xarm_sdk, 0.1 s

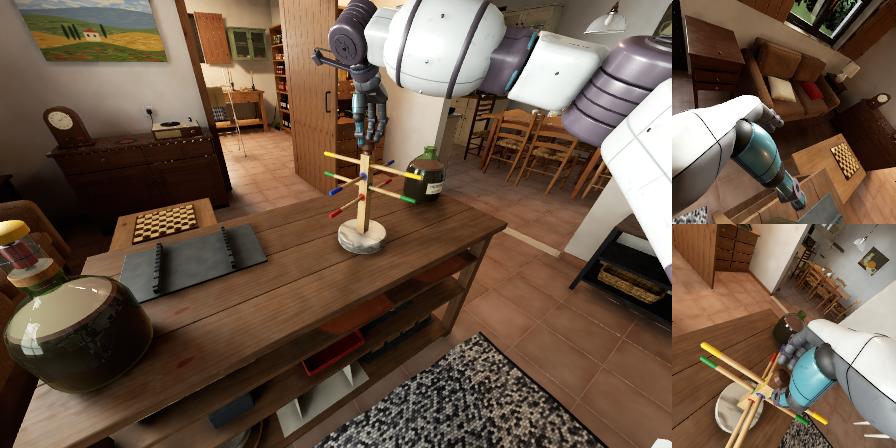R 836 -432 357, -1 0 -100, 46 -89 -1, 45, tips 21 25 153, 34 90 155, 9 91 155. L 649 532 359, 78 -36 -51, -23 -92 31, 119, tips 21 14 152, 30 -130 154, 6 -130 154. Base. Camera 244 -40 524, 75 -37 -55, -44 -90 0
right.set_servo_cartesian([836.0, -431.9, 356.9, -179.7, 0.5, 27.2])
right.set_gripper_position(323)
right.move_thumb(20.9, 25.0, 153.3)
right.move_index(34.0, 90.5, 154.5)
right.move_middle(9.4, 90.7, 154.6)
left.set_servo_cartesian([648.9, 532.1, 358.6, 148.3, -53.4, 12.6])
left.set_gripper_position(850)
left.move_thumb(21.4, 13.5, 151.9)
left.move_index(29.9, -129.6, 153.6)
left.move_middle(5.8, -130.1, 154.5)
base.move(0.0, 0.0, 0.0)

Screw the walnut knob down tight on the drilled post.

right.set_servo_cartesian([850.9, -420.0, 384.7, -180.0, 2.2, 28.5])
right.move_thumb(21.1, 24.5, 153.4)
right.move_index(34.0, 90.7, 154.5)
right.move_middle(9.3, 90.9, 154.5)
left.set_servo_cartesian([648.8, 532.6, 358.6, 148.3, -53.4, 12.6])
left.move_index(29.9, -129.5, 153.6)
left.move_middle(5.8, -130.0, 154.5)
base.move(0.0, -0.1, 0.0)
